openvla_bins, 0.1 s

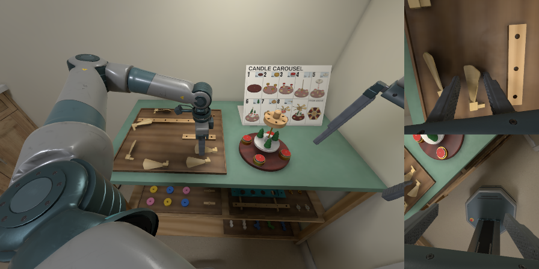R 292 55 316, -25 65 72, 60 69 -41, 128. L -3 60 718, 0 73 68, -4 -68 73, 45. Base. Head 40 43. Camera 567, 0 -73 -68

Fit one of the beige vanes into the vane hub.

128 128 128 128 128 128 255 128 128 128 128 128 128 90 128 128 128 128 128
